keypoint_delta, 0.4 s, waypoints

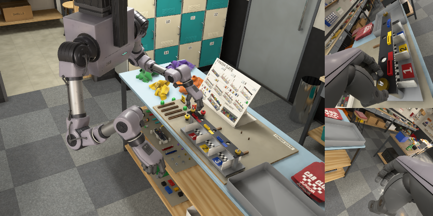R -1 879 854, 0 100 0, 87 0 -50, 43, tips 15 18 124, 23 76 125, 5 76 125, -11 40 65, -27 38 59. L 223 1034 1510, -1 100 -1, -81 0 58, 32, tips 15 -24 124, 23 -70 125, 5 -70 125, -11 -40 66, -27 -37 59. Base. Camera 1203, 2 57 82, 100 -4 0

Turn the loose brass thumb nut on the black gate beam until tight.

R500500499496500503504500498t500500500i500501500m500500500r500500500l500500500 L499499498500501458506501546t500500500i500500500m500501500r500500500l500500500 B500500500
